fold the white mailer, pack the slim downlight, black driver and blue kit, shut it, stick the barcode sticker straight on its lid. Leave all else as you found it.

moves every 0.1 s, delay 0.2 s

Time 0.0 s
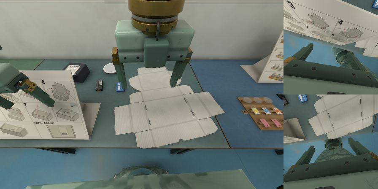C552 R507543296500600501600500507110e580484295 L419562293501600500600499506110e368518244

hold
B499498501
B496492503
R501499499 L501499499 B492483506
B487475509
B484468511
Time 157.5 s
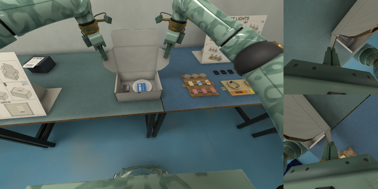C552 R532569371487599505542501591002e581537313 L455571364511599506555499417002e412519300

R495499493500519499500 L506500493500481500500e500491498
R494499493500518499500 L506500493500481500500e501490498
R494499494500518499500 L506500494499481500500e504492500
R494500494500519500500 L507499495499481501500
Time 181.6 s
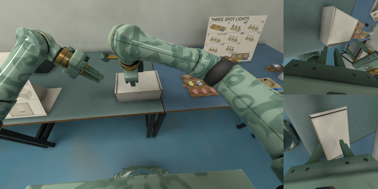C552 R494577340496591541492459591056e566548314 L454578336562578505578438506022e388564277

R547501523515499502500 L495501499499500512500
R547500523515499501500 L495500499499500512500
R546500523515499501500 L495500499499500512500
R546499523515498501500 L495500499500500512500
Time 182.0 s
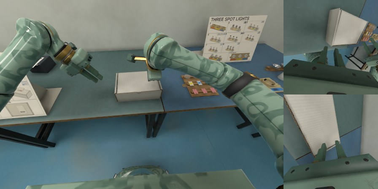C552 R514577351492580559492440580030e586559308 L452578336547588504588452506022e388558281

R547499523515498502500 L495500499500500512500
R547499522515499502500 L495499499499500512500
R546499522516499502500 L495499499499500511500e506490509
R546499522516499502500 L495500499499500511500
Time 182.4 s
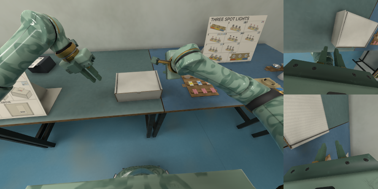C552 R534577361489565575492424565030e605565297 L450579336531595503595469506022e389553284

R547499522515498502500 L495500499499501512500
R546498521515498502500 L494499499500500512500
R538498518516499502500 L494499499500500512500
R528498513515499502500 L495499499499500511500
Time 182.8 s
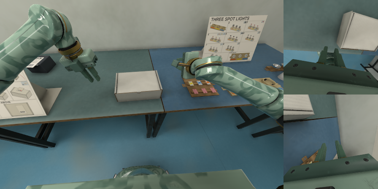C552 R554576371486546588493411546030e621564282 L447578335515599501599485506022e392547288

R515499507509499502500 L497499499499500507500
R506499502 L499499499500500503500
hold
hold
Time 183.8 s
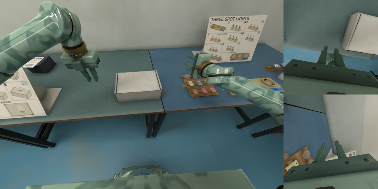C552 R567575377483528595495404527030e627563273 L446578335500600500600500507022e394542290

hold
Re502494502
Re504485504
Re505479505
Re505478505
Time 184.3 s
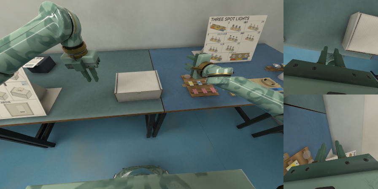C552 R566575377483528595495404527030e627562274 L446578335500600500600500507022e394542290

R501499499e504479505
Re503479505
R501499500e502479505 L500499499
Re500481506
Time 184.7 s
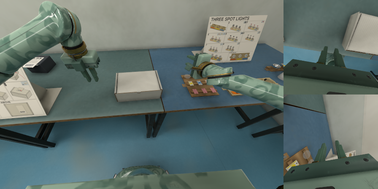C552 R566575377484528595495404527030e629554276 L446578335500600500600500507022e394542290

Re500480506
Re499480506
Re498481506
R500499499e497480507
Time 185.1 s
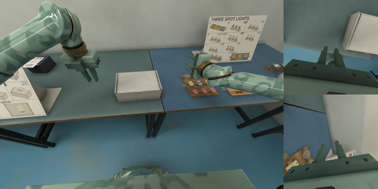C552 R566575377483528595495404527030e629545278 L446578335500600500600500507022e394542290

Re497482506
hold
hold
hold
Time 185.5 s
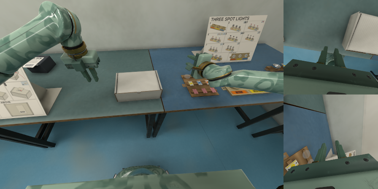C552 R566575377483528595495404527030e629537281 L446578335500600500600500507022e394542290

hold
B500501503
B501507514
B502517530
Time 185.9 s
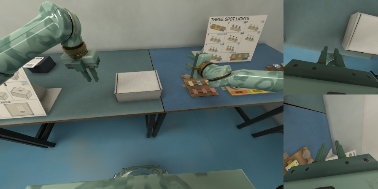C552 R566576377483528595495404528030e629537281 L446578335500600500600500507022e394542290

B502526545
B503532557
B503536565
B503539569
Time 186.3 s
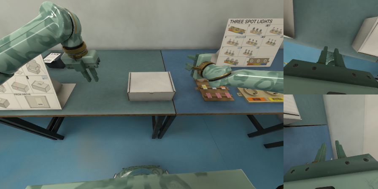C552 R566576377483528594495404528030e632537278 L446578335500600500600500507022e397542292

B503538568
B502536564
B502530554
B502522540
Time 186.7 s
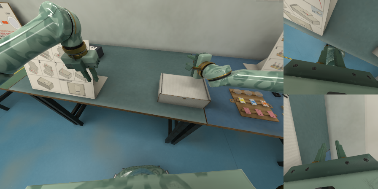C552 R566575377483528594495404528030e633537278 L446578335500600500600500507022e398542293

B502514524
B501506510
B502502505
B505501508
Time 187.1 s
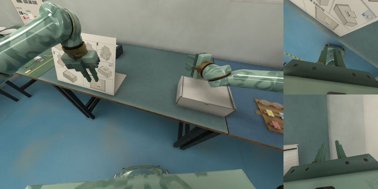C552 R567575377484528595495404528030e629537281 L446578335500600500600500507022e395542290

B509503512
B512504517
B514505521
B516507525
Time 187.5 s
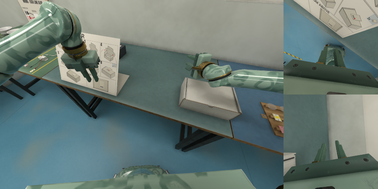C552 R566576377483528594495404528030e629537280 L446578335500600500600500507022e395542290

B519508528
R499499500 B521508531
B522509534
B523510535
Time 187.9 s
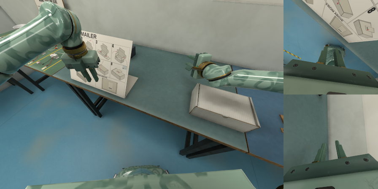C552 R566575377483528595495404528030e630537278 L446578335500600500600500507022e395542291

B524510536
B524510536
B523510536
B522510535
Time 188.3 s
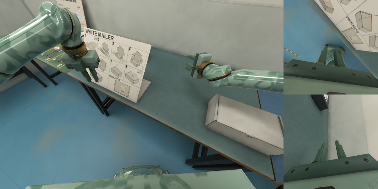C552 R566575377483528594495404528030e630537278 L446578335500600500600500507022e396542291

B522509533
B521509531
B518508528
B516507524
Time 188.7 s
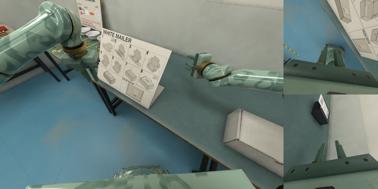C552 R566575377483528594495404528030e630537278 L446578335500600500600500507022e395542290

B513505520
B510504516
B508503512
B505502507
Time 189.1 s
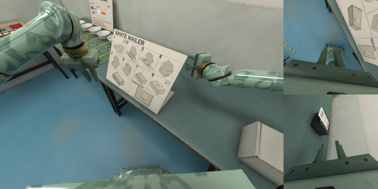C552 R566575377483528594495404528030e629537279 L446578335500600500600500507022e395542290

hold
hold
hold
hold
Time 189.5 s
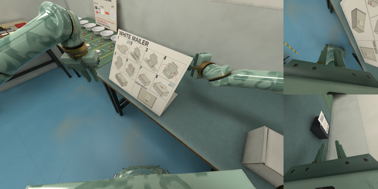C552 R566575377483528594495404528030e629537281 L446578335500600500600500507022e394542290

hold
hold
R493509506503500500500
R485520513505500501500
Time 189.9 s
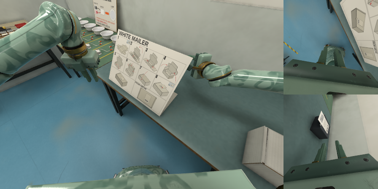C552 R566575377483528594495404528030e629537281 L446578335500600500600500507022e394542290

R480529518506500501500
R478530520506500501500
R474528521506500501500
R472524522507500501500e467524525
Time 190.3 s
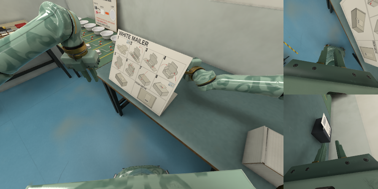C552 R560585383483522596496402521030e623543287 L446578335500600500600500507022e394542290

R474515520507500501500
R479507517506500501500
R485503513
R489502509
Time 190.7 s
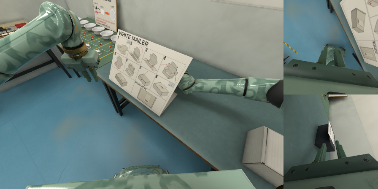C552 R549593392483512598498401512030e610553297 L446578335500600500600500507022e394542290

R494500504
R498499501
hold
hold
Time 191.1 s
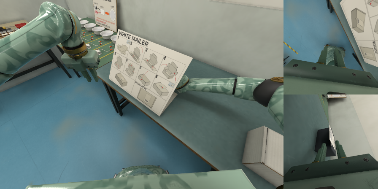C552 R545594396483511598498401511030e605556301 L446578335500600500600500507022e394542290

R497500503
R495501507
R494501509
R494500509
R494500509
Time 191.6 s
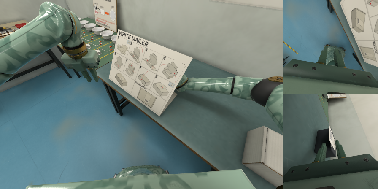C552 R544594398483511598498401511030e603556302 L446578335500600500600500507022e394542290

R495499509501500499500
R495499508
R495500507
R497500504
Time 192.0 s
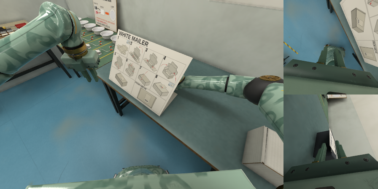C552 R541595402483510598498401510030e599557304 L446578335500600500600500507022e394542290

hold
hold
R500499499500501500470
hold
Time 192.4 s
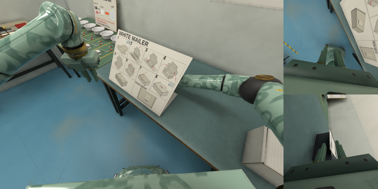C552 R540595404483510598498401510030e596557305 L446578335500600500600500507022e394542290

hold
hold
hold
hold
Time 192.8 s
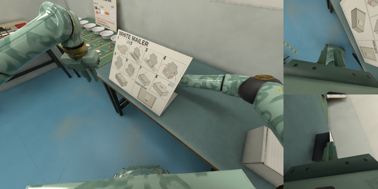C552 R540595404484510598498400509000e596557305 L446578335500600500600500507022e394542290

R501495498
R502489496e507490500
R503482494
R504479492501500500500
R506477491
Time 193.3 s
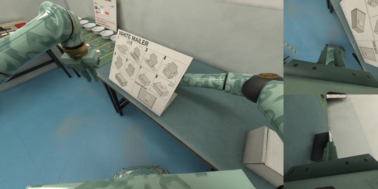C552 R541592403484510598498401510000e598556304 L446578335500600500600500507022e394542290

R508475489
R514475484501500501500
R520476480e526485485
R524481476e528486481
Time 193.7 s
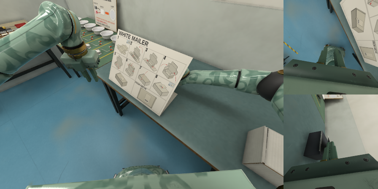C552 R544582398483509598498400509000e604551302 L446578335500600500600500507022e394542290

R525484475e529489478
R525487473e529491475
R524489471501500500500e526494474
R522490469e525495472
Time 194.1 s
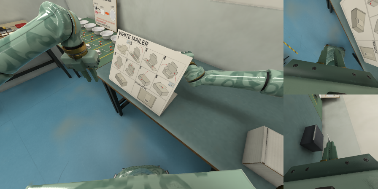C552 R554574388483508598498400508000e616545295 L446578335500600500600500507022e394542290

R520492468e523497471
R518493471501500500500e520496473
R515494475
R508497485
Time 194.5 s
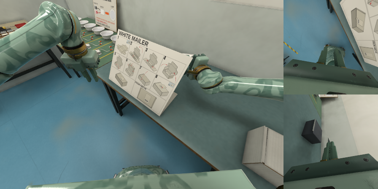C552 R563571375484508598498400508000e627543283 L446578335500600500600500507022e394542290

hold
hold
R500499500
hold
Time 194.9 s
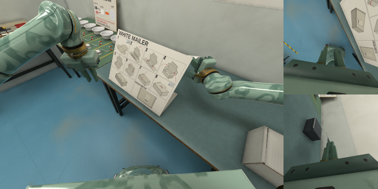C552 R566569370484507598498400507000e631542276 L446578335500600500600500507022e394542290

B495497493
B485491481
B475486467
B466481455
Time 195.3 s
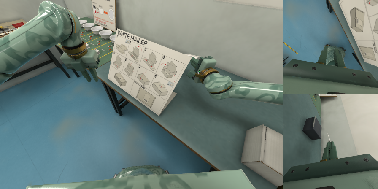C552 R566569370484507598498400507000e631541277 L446578335500600500600500507022e394542289

B459478447
B454476441
R500499498 B452475438
B453475439
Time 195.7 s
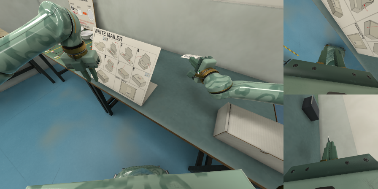C552 R566569370483507598498400507000e628541281 L446578335500600500600500507022e390542290

B456476443
B462479451
B471484462
B480489474
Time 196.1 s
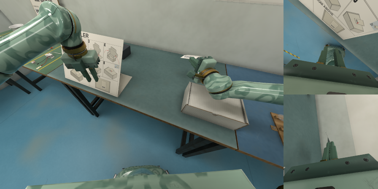C552 R566569370483507598498400507000e628542280 L445578335500600500600500507022e391542290

R498500502500500500500 B491494487
B497493491
B498485482
R502500499 B497475468
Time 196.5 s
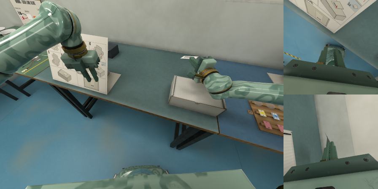C552 R566569370483507598498400507000e631542277 L446578335500600500600500507022e393542290

B496465456
B494457446
B493453440
B492451437
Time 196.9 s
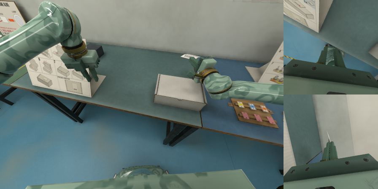C552 R566569370483507598498400507000e628542279 L446578335500600500600500507022e390542288

B492451438
B493454443
B495460450
B496470461
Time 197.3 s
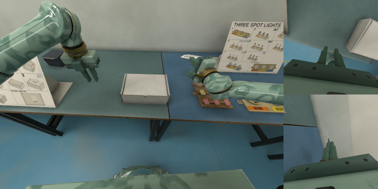C552 R566570370483507598498400507000e627542279 L446578335500600500600500507022e389542288

B497480475
hold
hold
hold
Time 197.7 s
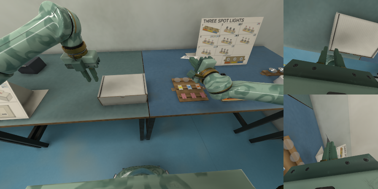C552 R566570370483507598499400507000e630542277 L445578335500600500600500507022e392542290

hold
hold
hold
hold
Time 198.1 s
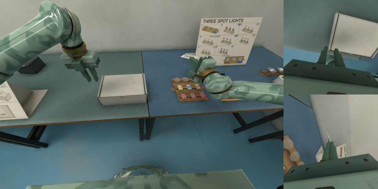C552 R566569370483507598498400507000e631542276 L446578335500600500600500507022e394542290

hold
hold
R483501493499494501500
R464502487498488502500
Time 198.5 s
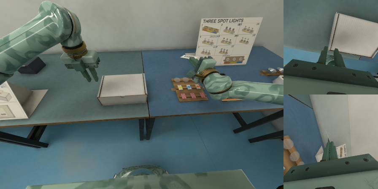C552 R566569370483507598498400507000e631542276 L446578335500600500600500507022e394542290

R452503482497485502500
R448503481497485502500e490501515
R446504480497485502500e487501519
R445503479497485503500e486502520
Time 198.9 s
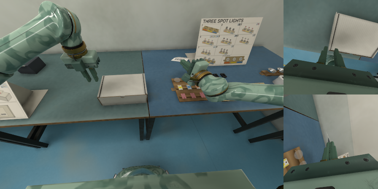C552 R550571364467509594499400510000e630543278 L446578335500600500600500507022e394542290

R446503478496486503500e483504521
R446503478497485502500e480504522
R446503478497485502500e479504522
R446504479497485502500e477504523
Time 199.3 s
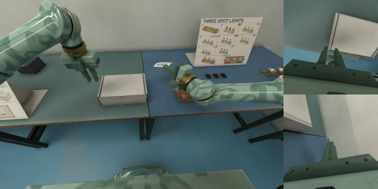C552 R527572355447512584500401515000e623544287 L446578335500600500600500507022e394542290

R446503478497485502500e474505523
R447503478497485502500e472505522
R447503477497485503500e470505521
R449503478497485503500
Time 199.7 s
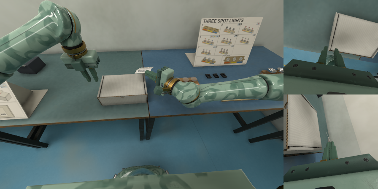C552 R504574346430514570499402519000e613545297 L446578335500600500600500507022e394542290

R457503481497485502500
R468502485497486502500
R483500492498491501500
hold
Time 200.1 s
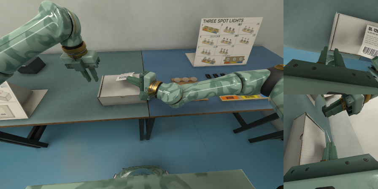C552 R484575337416514553498403523000e601548305 L446578335500600500600500507022e394542290

hold
hold
hold
R500504500496500502500 L512501508
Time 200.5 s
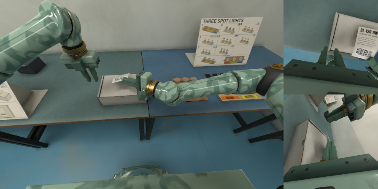C552 R481575336413514548498403524000e599548306 L446578335500600500600500507022e394542290

R499509500492500504500 L523502517
R500513500490500504500 L529503521
R501512499491500503500 L529503521500499500500
R501512496493500502500 L528503520
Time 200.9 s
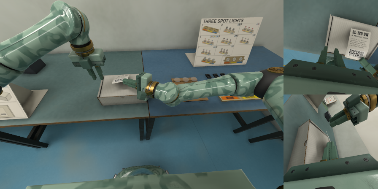C552 R481578336413515547501405532000e599551305 L452579340500600500600500507022e399542294

R501513495495500501500 L528503520e532505515
R501512495497500500500 L529505520e533507513
R500511496 L528508520501499500500e533507511
R500509497 L524512517e529509508
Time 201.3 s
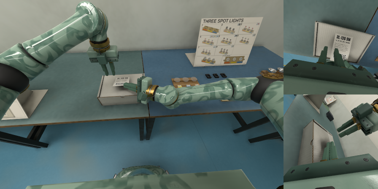C552 R481584335412517545503409541000e599555304 L464580349500600499600500507022e412542301

R500507497 L519516513e524512505
L512515508
L507512504
L503506502
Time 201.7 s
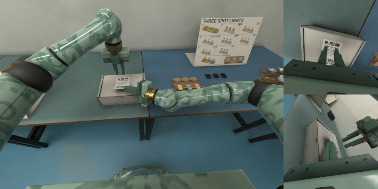C552 R481587334412517545503409541000e599558303 L473586355500600499600500508022e425546305

hold
hold
L500500499
hold
hold
